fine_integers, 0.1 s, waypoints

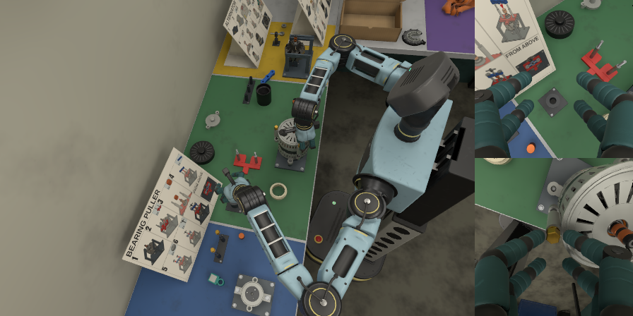R 336 -1 178, -7 -5 -100, 62 -78 0, 18, tips 19 -17 131, 19 18 131, -19 18 131, -19 -17 131. L 494 299 236, 61 -28 -74, -42 -91 0, 47, tips 19 32 131, 19 -32 131, -19 -32 131, -19 32 131. Base. Camera 168 585 1198, 32 -36 -88, -87 -48 -12
33591,-75,17767,29383,10306,-1265,1847,1868,-1702,13109,1857,1764,13084,-1857,1774,13095,-1857,-1727,13113,49394,29890,23562,27279,-6044,10498,4724,1873,3188,13131,1857,-3156,13108,-1857,-3197,13114,-1857,3219,13098,0,0,0

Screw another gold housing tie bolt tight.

34517,-698,17595,24518,18815,-1090,997,1870,-1520,13028,1857,1185,13084,-1857,1079,13097,-1857,-1002,13114,49362,29819,23597,27290,-6276,10409,4724,1873,3164,13162,1857,-3175,13125,-1857,-3226,13142,-1857,3249,13127,4,0,0
